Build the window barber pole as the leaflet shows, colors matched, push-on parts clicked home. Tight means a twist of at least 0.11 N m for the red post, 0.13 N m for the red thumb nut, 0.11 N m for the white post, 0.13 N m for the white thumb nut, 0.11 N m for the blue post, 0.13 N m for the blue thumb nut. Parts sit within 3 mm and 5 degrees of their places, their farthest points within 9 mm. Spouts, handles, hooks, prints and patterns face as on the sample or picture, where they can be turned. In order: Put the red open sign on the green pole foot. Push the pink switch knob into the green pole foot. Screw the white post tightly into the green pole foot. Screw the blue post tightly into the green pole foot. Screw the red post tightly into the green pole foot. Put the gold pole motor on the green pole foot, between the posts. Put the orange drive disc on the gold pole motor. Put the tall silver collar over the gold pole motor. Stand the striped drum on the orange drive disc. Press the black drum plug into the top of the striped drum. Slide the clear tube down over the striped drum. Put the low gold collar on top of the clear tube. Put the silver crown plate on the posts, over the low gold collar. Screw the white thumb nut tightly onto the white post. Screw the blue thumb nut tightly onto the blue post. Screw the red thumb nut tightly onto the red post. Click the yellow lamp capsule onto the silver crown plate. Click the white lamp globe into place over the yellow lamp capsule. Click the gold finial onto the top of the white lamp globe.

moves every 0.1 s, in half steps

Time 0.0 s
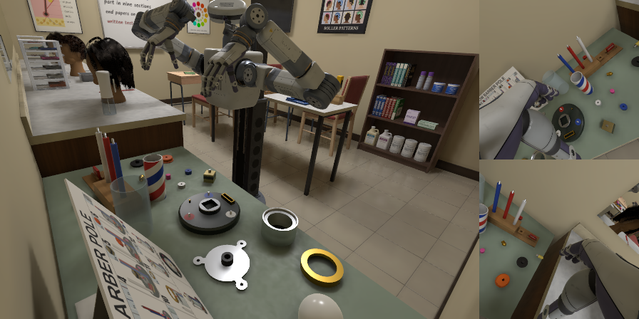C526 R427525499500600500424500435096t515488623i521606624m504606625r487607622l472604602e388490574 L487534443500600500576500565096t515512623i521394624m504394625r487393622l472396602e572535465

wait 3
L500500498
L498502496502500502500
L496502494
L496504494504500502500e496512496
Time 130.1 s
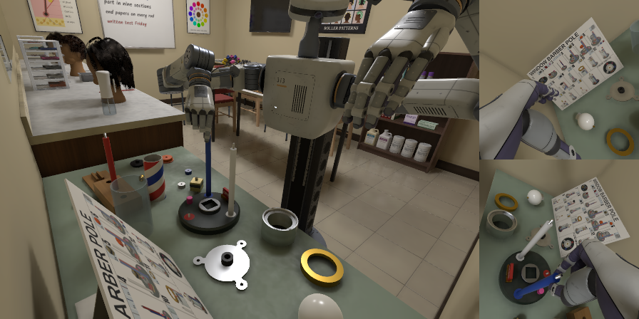C526 R480561412500600497517497401003t515534624i516558625m506545563r490543556l478542551e433539503 L553521341500600500579500561096t515512623i521394624m504394625r487393622l472396602e638519373

Rt502513496i502488496
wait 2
Rt501511497i502490496m500500501r500500501l500500501
Rt500497500i500503500m500500502r500499502
Rt499495500i501505500m500499503r500499502l500499502
Rt495497500i504503500r500499502l501499502
Rt491501500i509499500m500500502r500500502l501499502
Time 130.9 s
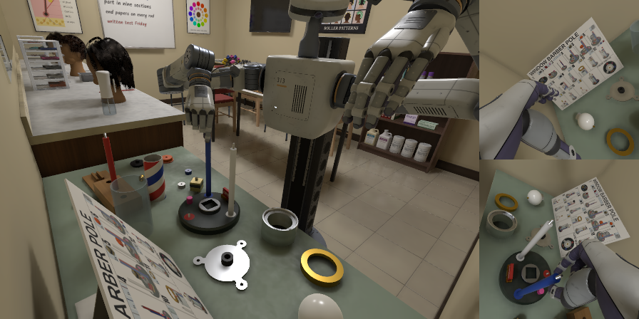C526 R480561412500600497517497401008t513530624i517562625m506545565r490542558l478541553e433539503 L553521341500600500579500561096t515512623i521394624m504394625r487393622l472396602e638519373

Rt489505500i510495500m500500502r500500502
Rt492506500i507494500m500500502l500500501
Rt501509500i501492499r500500501l500500501
Rt509513498i495487496m500500501r500500501
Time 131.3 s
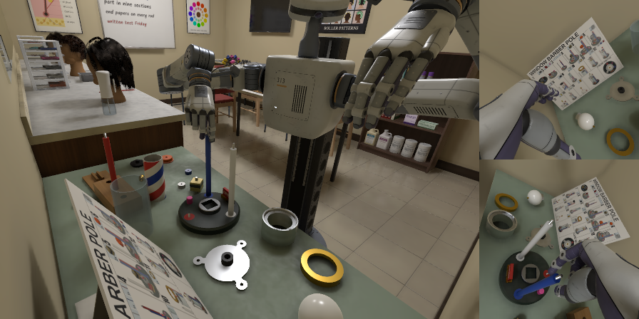C526 R480561412500600497517497401001t503535625i528557626m506545567r490542560l478541554e433539503 L553521341500600500579500561096t515512623i521394624m504394625r487393622l472396602e638519373

Rt514516496i493482493m500500501
Rt514509498i494486495l500500501
Rm500500501r500500501
Rt513509497i493486493
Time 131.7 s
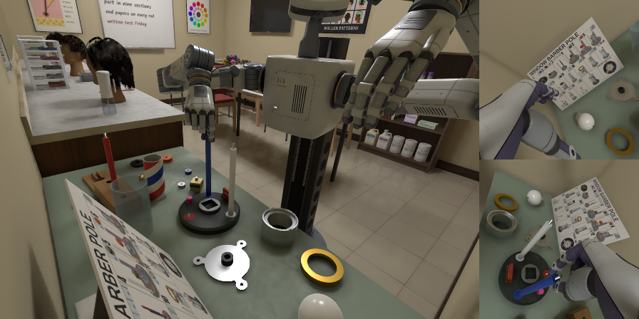C526 R480561412500600497517497401000t509539625i525556626m506545568r490542561l478541555e433539503 L553521341500600500579500561096t515512623i521394624m504394625r487393622l472396602e638519373

Rt512511496
Rt512513495i495484492
Rt512515494
Rt511516494i498483493
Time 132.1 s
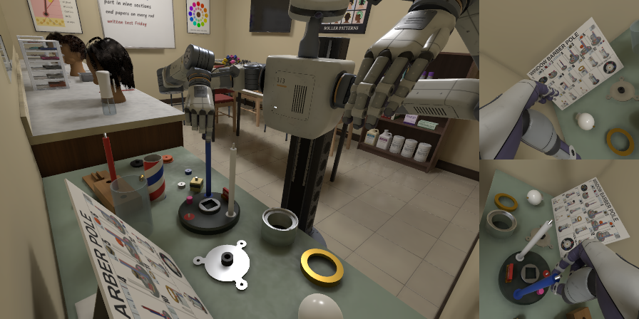C526 R480561412500600497517497401000t512536625i518557626m506545569r490542561l478541555e433539503 L553521341500600500579500561096t515512623i521394624m504394625r487393622l472396602e638519373

Rt509518493
hold
Rt502498500i498501500
Rt502494500i498504500
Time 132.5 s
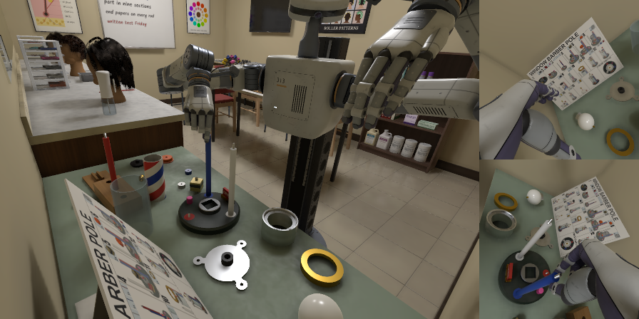C526 R480561412500600497517497401001t514535624i517557626m506545569r490542561l478541555e433539504 L553521341500600500579500561096t515512623i521394624m504394625r487393622l472396602e638519373

Rt502494500i498505500
Rt499496500i502504500
Rt492500500i507501500
Rt489504500i511497500
